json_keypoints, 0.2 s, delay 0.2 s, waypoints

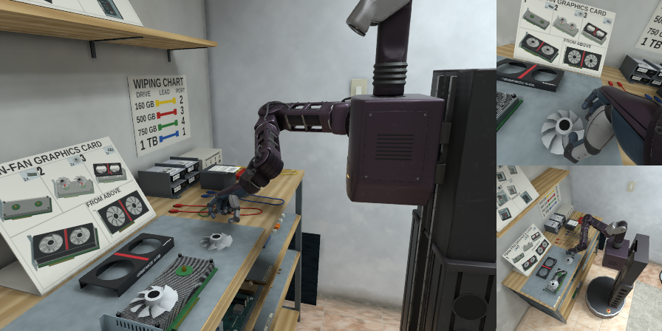R 445 -9 63, 16 43 -89, 94 -34 0, 29, tips 13 11 91, 13 68 91, 5 37 62, -8 34 56, -18 33 50. Base. Camera 176 749 442, 23 -93 -27, -97 -23 -3
{"arm": {"points": [425.5, -61.3, 169.2, 421.8, -1.0, 62.7, 468.0, -17.9, 62.9], "thumb": [13.2, 10.7, 90.5], "index": [12.9, 68.1, 91.2], "middle": [5.0, 36.7, 62.3], "ring": [-8.4, 33.6, 55.8], "little": [-18.2, 32.6, 50.0]}, "base": [0.0, 0.0, 0.000]}

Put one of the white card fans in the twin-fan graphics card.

{"arm": {"points": [428.7, -54.7, 153.9, 426.6, 5.0, 47.4, 469.5, -10.7, 47.5], "thumb": [13.2, 14.2, 90.0], "index": [13.4, 64.6, 90.7], "middle": [5.0, 36.6, 61.9], "ring": [-8.4, 33.5, 55.8], "little": [-18.0, 32.5, 50.0]}, "base": [0.1, 0.1, 0.000]}
